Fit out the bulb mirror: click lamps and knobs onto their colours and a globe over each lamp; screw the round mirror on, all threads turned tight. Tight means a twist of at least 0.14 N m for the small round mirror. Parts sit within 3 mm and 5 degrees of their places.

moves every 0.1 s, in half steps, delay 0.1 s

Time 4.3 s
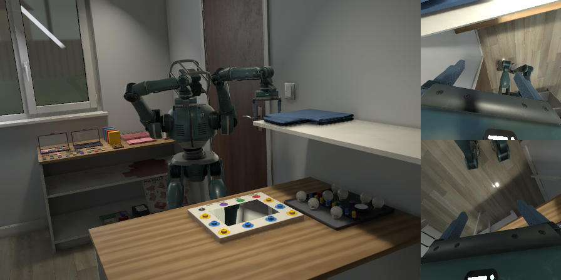C512 R466577726499600500600501503110e395535743 L567573710500600501400500498110e512523761

hold
R500496500 L500496500
R500486500e500486500 L500486500e500486500
R500472500e500470500 L500472500e500470500
R500460500e500460500 L500460500e500460500
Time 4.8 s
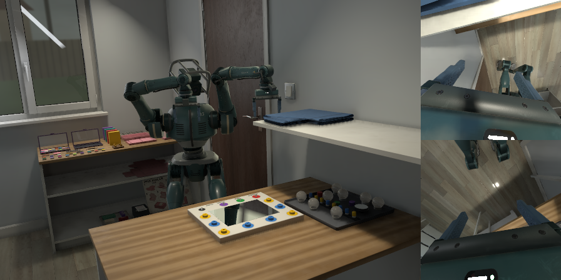C512 R467575726499600500600501503110e395534743 L567571710500600501400500498110e512522761

R500452500e502458502 L500452500e502458500
R500450500e502458502 L500450500e502458500
R500458502e500460500 L502458500e500460500
R500462500e500460500 L500462500e500460500
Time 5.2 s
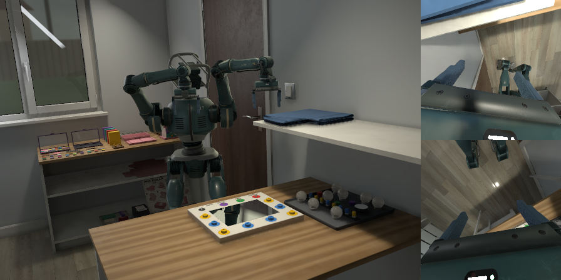C512 R466565726499600500600501503110e395525744 L567561710501600500400501498110e512513761

R500462498e500460500 L500462500e500460500
R500458500e500460500 L500458500e500460500
R500460500e500460500 L500460500e500460500
R500462500e500460500 L500462500e500460500
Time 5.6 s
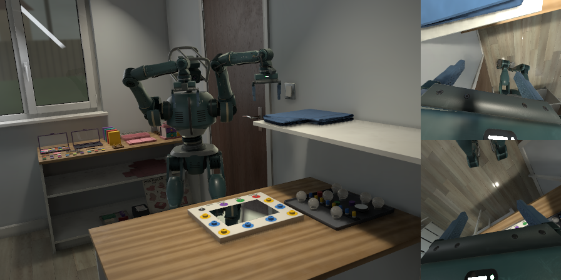C512 R466555726499600500600501503110e395516744 L567551710501600500400501498110e513504761

R500460500e500460500 L500462500e500460500
R500460500e500460500 L500460500e498460500
R500466500e498462498 L500464500e498460500
R500476500e498464498 L500474500e498462500
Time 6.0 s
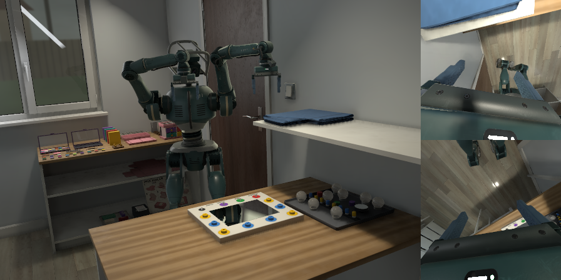C512 R466547726499600500600501503110e395507744 L567543710500600500400500498110e513495761

R500488500e498480498 Le498478500
L500498500
hold
hold
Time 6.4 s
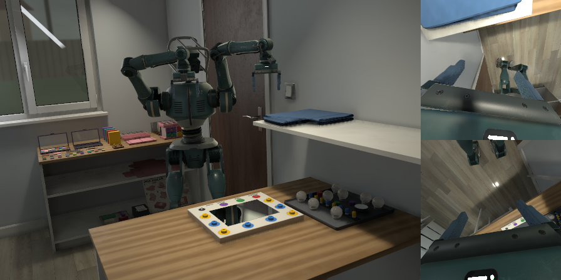C512 R466545726499600500600501503110e395502743 L567541710500600501400500498110e512490761

hold
hold
B500498501
B500495502
B501490504
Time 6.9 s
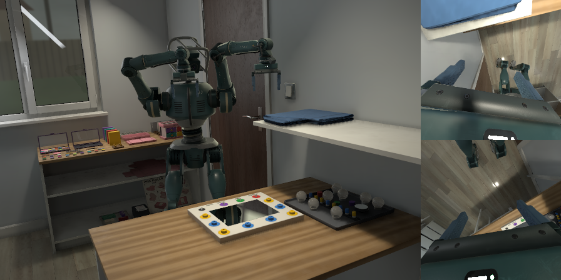C512 R466544726499600500600501504110e394502743 L567541710500600501400500498110e512490761

B502485507
B502481509
B502478510
B502474512
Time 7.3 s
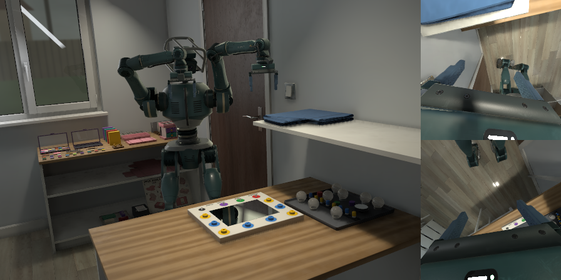C512 R462544725499600500600501505110e390502741 L563541712500600501400500496110e507490761

B503471513
B503469515
B504467516
B504465516
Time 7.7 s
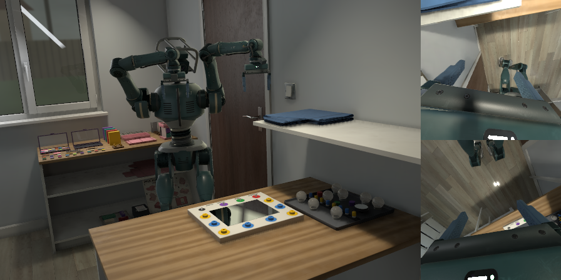C512 R453544723499600500600501510110e380502736 L555540714500600501400500492110e497490761

B504464516
B503464517
B503463517
B504464516
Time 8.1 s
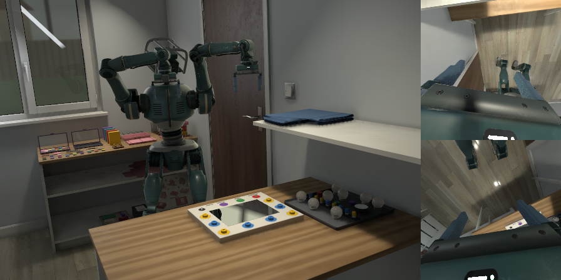C512 R442544720499600500599501515110e368502730 L544540716500600501401500486110e483490761

B504465516
B503467515
B503469514
B503472513
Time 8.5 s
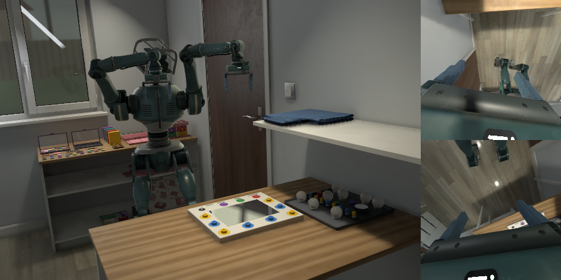C512 R431544717499600500598501520110e357502723 L533540718500600501402500481110e470490759

B503475512
B502479510
B501483508
B501487506
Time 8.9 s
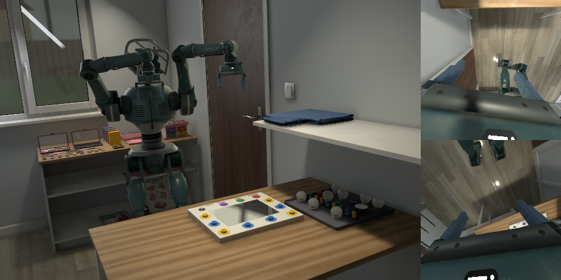C512 R423544714499600500597501523110e349502717 L525540719500600501402501478110e461490758

B501491504
B501495502
hold
hold
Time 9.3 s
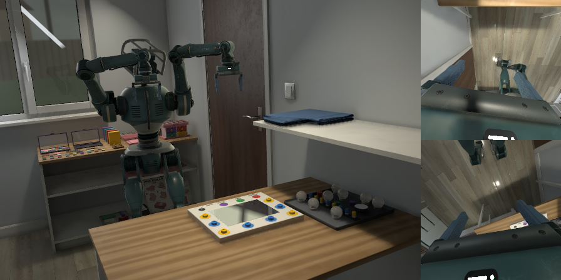C512 R420544713499600500597501525110e346502715 L522540719500600501403501477110e457490757

hold
hold
hold
L501500504
L507504521502494502500
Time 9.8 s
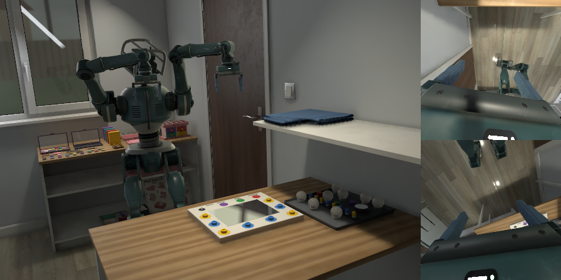C512 R420544713499600500597501524110e346502715 L522540719500600501403500477110e457490757

L513508550505484505500
L518512585511476510500
L518514618512468514500e509496505
L508518643512458518500e509496507
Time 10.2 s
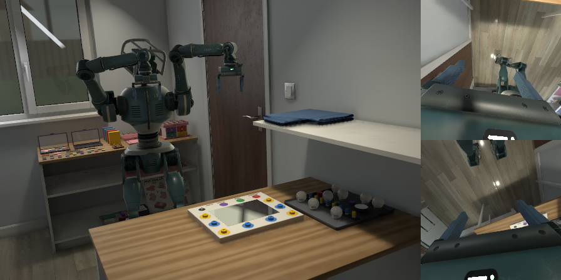C512 R420544713499600500597501525110e346502715 L524542730496600505406498466110e458489759

L488520654511452522500e511494510
L468520659508448527500e512494512
L446522654506444531500e514492512
L426522635501444533500e512492514
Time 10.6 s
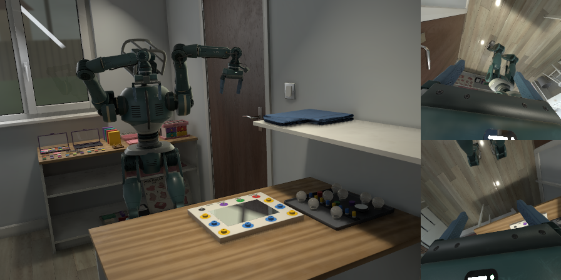C512 R420544713499600500597501525110e346502715 L523546763477597507425487435110e460488761

L414518607496450532500e510494512
L409516584492452529500e510496512
L417514557490458525500e509496509
L430510537491468521500e507498507
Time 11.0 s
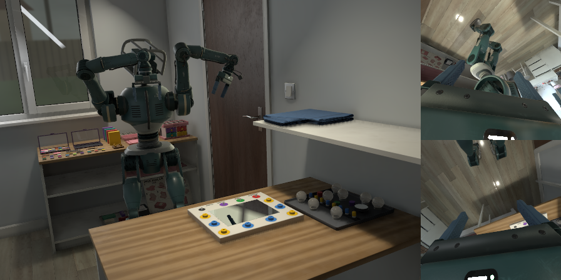C512 R420544713499600500597501525110e346502715 L505550789455589490462470413110e463486764

L447506521492476517500e505498505
L468504510494486511500e504500503
L487502504497494504500e502500500
Le500500498
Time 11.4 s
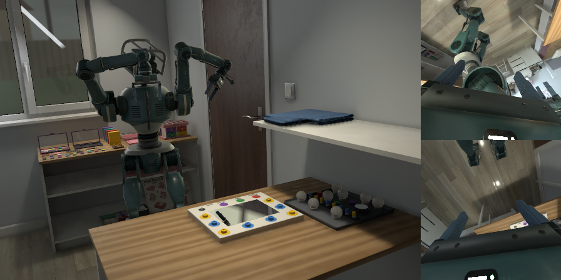C512 R420544713499600500597501524110e346502715 L493552794448582474483461410110e464485766

hold
hold
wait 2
R502502502502500498500
R503506506504500499500
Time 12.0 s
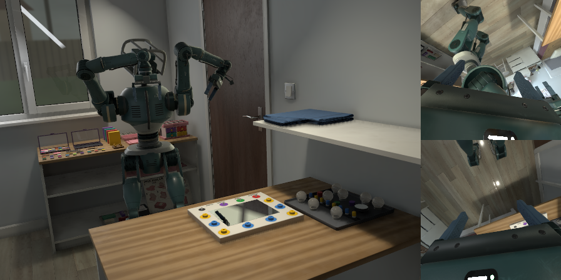C512 R420544713499600500597501525110e346502715 L492552794448582474484461409110e464485766

R505508511506500499500e502512488
R506510513508500497500e502518484
R508512513513502496500e501522482
R510512518515502494500e501524480
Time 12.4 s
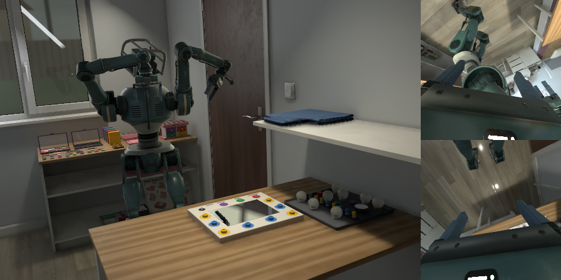C512 R421546715501600505597498525110e346505713 L493552794448582474484461409110e464485766

R509512519515502494500e501528478
R509512523517502494500e501532478
R511512526521502495500e501536476
R510512528523502493500e502540474
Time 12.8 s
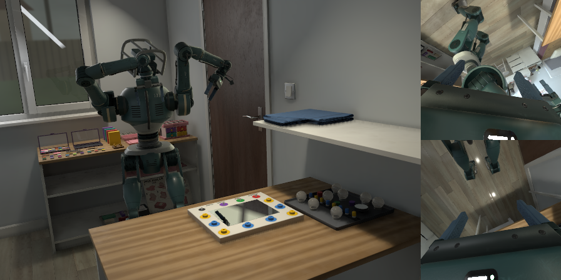C512 R423549720505598517597491522110e346511708 L492552794448581474484461409110e464486766

R510512530523504493500e500546472
R508510531525504493500e500552472
R506506531529506492500e498556473
R504502531531506492500e498562473
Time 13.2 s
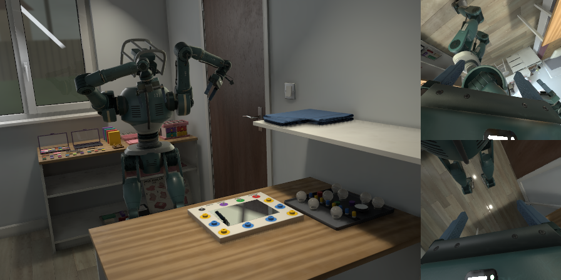C512 R425551726511594534597483517110e347521702 L492552794448582474484461409110e464485766

R502498529533506493500e497564475
R502498529535508493500e497570477
R498494526535508495500e497574481
R495490523537510495500e494578485
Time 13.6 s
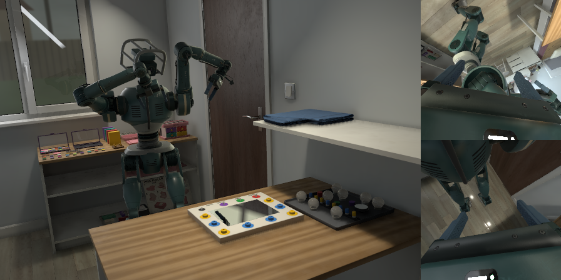C512 R425551733518581555596474506110e346535697 L492552794448582474484461409110e464485766

R491488519541510496500e491582489
R488484514541510496500e491584493
R485482508543512496500e490586499
R481484503545512498500e487588504
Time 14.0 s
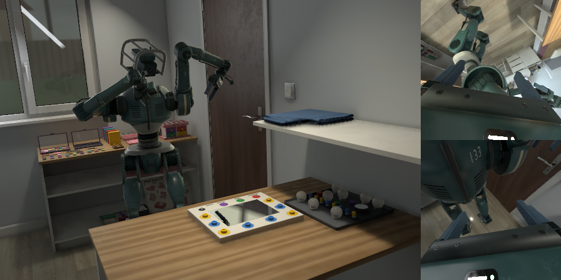C512 R423548737526561575595471491110e344553694 L492552794448582474484461409110e464485766

R478484497545512498500e482594512
R473482490544514500500e483590518
R470484486546514502500e480592525
R465488479548512503500e479592531
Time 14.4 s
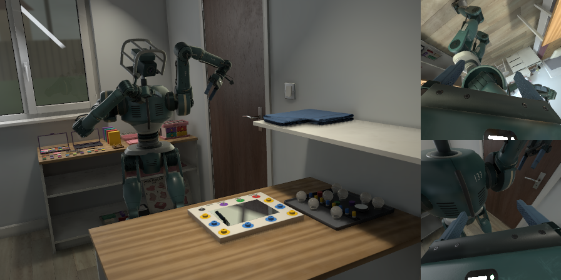C512 R418544736535532588593477472110e340573697 L493552794448582474484461409110e464485766

R461490474548512503500e476588539
R458494470550514503500e473586547
R454500467550514505500e470584554
R450506465550512505500e471578561
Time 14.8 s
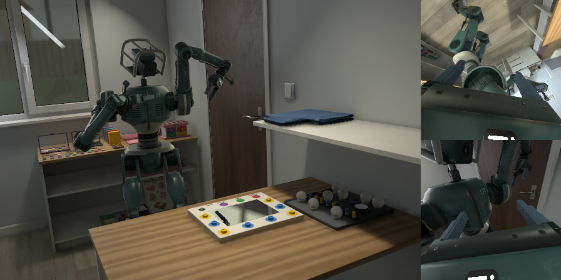C512 R410542731544499590589493456110e335593705 L493552794448582474484461409110e464485766

R448510464548510507500e471572565
R444516464548512507500e468566570
R442520466548512507500e467560576
R440524467547510509500e467552580
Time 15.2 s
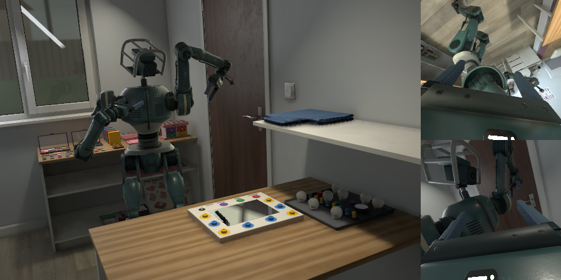C512 R398544722554469579584516449110e327609720 L493552794448581474484461409110e464486766

R438528469547510511500e464544584
R439530475545510510500e464536586
R440532479543512508500e465530588
R440536479537518509500e467522590
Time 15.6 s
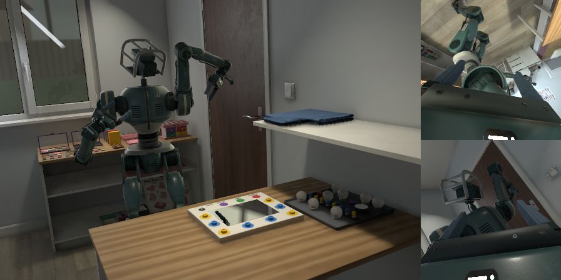C512 R384550716563449559578540452110e319619739 L492552794448582474484461409110e464485766

R443542476527530512500e469514591
R447548472512546514500e476510587
R453554463495560520500e483506580
R454560455480570527500e490504569
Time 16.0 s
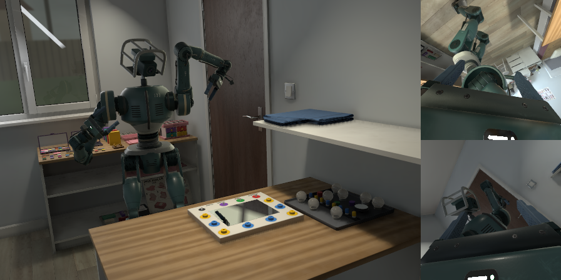C512 R372559710578446530561557445110e312623759 L492552794448581474484461409110e464485766

R449564448471576534500e498502560
R437566445466576540500e502502557
R423568447465574548500e503500553
R408570453468570552500e505500551
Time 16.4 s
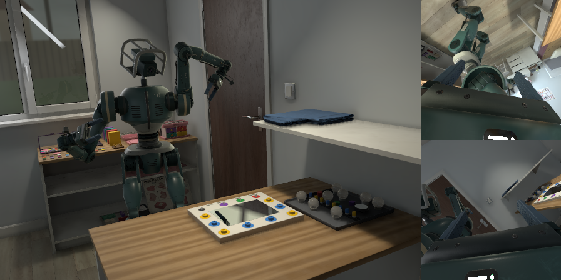C512 R360573699594469487505551414110e311623774 L492552794448581474484461409110e464485766

R396568467476562553500e507498553
R389568484485556552500e508494556
R386568504493548551500e512492560
R391566525504542545500e514490560
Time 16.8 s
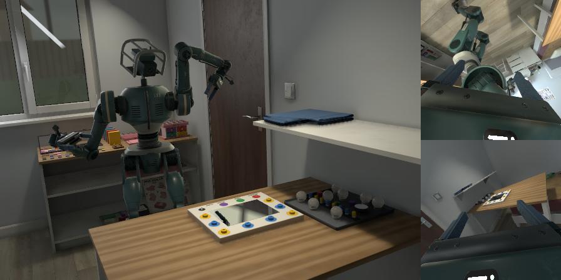C512 R337589691583500444446523419110e312623786 L492552794448582474484461409110e464485766

R397564542513536540500e515488565
R405560557517530535500e515484563
R414554569522526529500e516482561
R422550578525522524500e518480561
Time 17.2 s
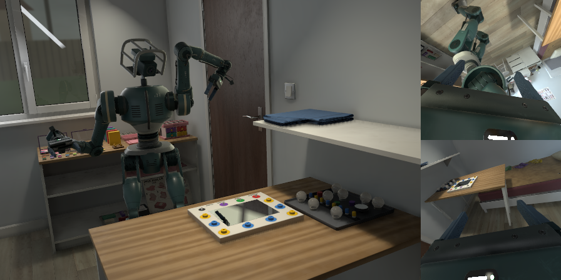C512 R314603700559528424420506440110e316620800 L492552794448581474484461409110e464485766

R431544585525520520500e518476559
R442536585526518516500e519476553
R450528586528518514500e517474549
R456522581527516512500e516474545
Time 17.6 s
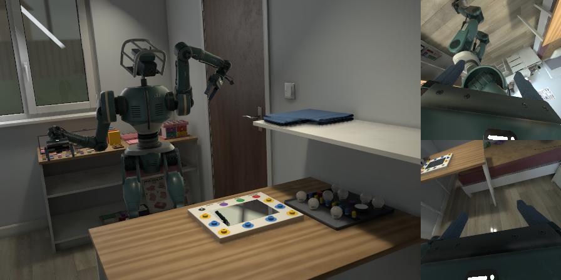C512 R298613718540551424411502455110e320615813 L492552794448582474484461409110e464485766

R461516577523514511500e517476539
R468512570521514509500e515478534
R473508563519512509500e512478530
R479504552515508508500e509482523
